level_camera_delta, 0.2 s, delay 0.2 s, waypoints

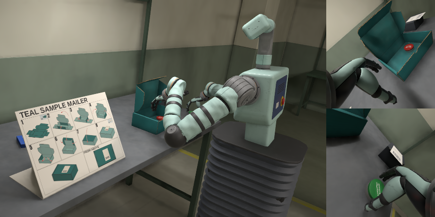R 285 630 1882, 0 100 0, -83 0 55, 72, tips 13 -3 105, 18 81 106, 3 82 105. L 58 511 1454, 5 99 14, 72 6 -69, 75, tips 13 5 104, 18 -83 106, 3 -83 106. Base. Camera 1441, 4 32 95, 99 -14 0

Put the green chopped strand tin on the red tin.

R500515500500500500467t500518500i500483500m500483500 L500500500500500500499t500500500i500500500 B500500500
